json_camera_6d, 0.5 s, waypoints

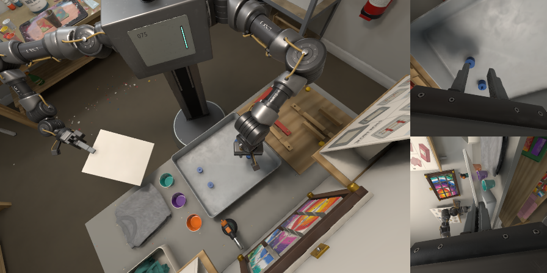R -503 65 827, 87 50 1, -18 29 94, 3. L 184 83 823, 14 37 92, -99 3 14, 36. Base. Camera 915, -14 -37 -92
{"right": {"position": [-0.503, 0.065, 0.827], "rotation": [-0.464, 0.816, -0.346, -0.184, 0.293, 0.938], "gripper": 0.003}, "left": {"position": [0.184, 0.083, 0.823], "rotation": [-0.024, 0.928, -0.372, -0.990, 0.029, 0.138], "gripper": 0.036}, "base": [0.000, 0.000, 0.000]}

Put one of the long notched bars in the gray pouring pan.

{"right": {"position": [-0.504, 0.065, 0.826], "rotation": [-0.465, 0.816, -0.345, -0.180, 0.294, 0.939], "gripper": 0.000}, "left": {"position": [0.289, 0.005, 0.825], "rotation": [0.203, 0.898, -0.391, -0.969, 0.240, 0.050], "gripper": 0.036}, "base": [0.000, 0.000, 0.000]}
